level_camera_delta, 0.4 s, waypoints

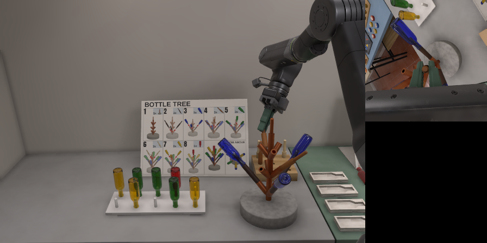R 237 465 1066, -43 81 -40, 49 58 65, 9. Base. Camera 712, -2 37 93, 100 5 0

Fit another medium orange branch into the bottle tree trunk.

R499516485500500500497 B500500500
